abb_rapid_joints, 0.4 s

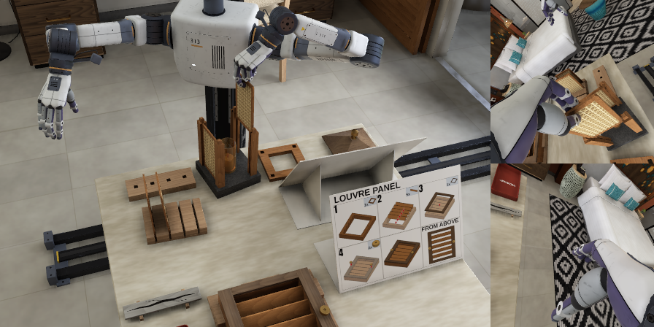R joints 106 42 -75 75 -105 86 -148, 668 -273 1132, 0 0 -100, 100 0 0, 96, tips 15 -12 123, 21 106 124, 4 106 125, -13 107 122, -28 104 102. L joints 127 70 -82 128 116 -75 17, 369 180 1139, 7 -5 -100, -65 76 -8, 0, tips 15 -40 124, 24 -55 126, 6 -55 125, -10 -43 56, -22 -42 51. Torso joints 600. Base. Camera 1735 462 2125, -71 -14 -69, -21 98 2
T_ROB_R: MoveAbsJ [106.0,42.2,-75.4,75.4,-105.0,86.3,-148.2], vmax, fine, tool0;
T_ROB_R: g_MoveTo 96.0;
T_ROB_R: Set_thumb [15.0,-12.1,123.1];
T_ROB_R: Set_index [21.1,105.7,124.2];
T_ROB_R: Set_middle [4.0,106.3,125.3];
T_ROB_R: Set_ring [-12.5,106.7,121.6];
T_ROB_R: Set_little [-28.1,104.4,102.2];
T_ROB_L: MoveAbsJ [126.8,70.1,-81.5,127.8,115.9,-74.6,16.6], vmax, fine, tool0;
T_ROB_L: g_MoveTo 0.0;
T_ROB_L: Set_thumb [15.4,-39.6,123.9];
T_ROB_L: Set_index [23.9,-54.8,125.6];
T_ROB_L: Set_middle [6.1,-54.5,124.8];
T_ROB_L: Set_ring [-9.7,-43.2,55.6];
T_ROB_L: Set_little [-22.1,-42.2,51.0];
Set_torso [599.8];
Set_base [0.0,0.0,0.0];

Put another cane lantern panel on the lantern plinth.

T_ROB_R: MoveAbsJ [105.9,42.2,-75.4,75.5,-105.0,86.3,-148.2], vmax, fine, tool0;
T_ROB_R: Set_thumb [14.9,-12.0,123.1];
T_ROB_L: MoveAbsJ [119.1,77.0,-89.5,138.2,105.1,-63.6,15.8], vmax, fine, tool0;
T_ROB_L: Set_thumb [17.2,-55.1,117.8];
T_ROB_L: Set_index [21.9,-47.0,122.5];
T_ROB_L: Set_middle [6.1,-47.4,121.6];
T_ROB_L: Set_ring [-9.8,-42.5,55.6];
T_ROB_L: Set_little [-21.5,-41.3,50.7];
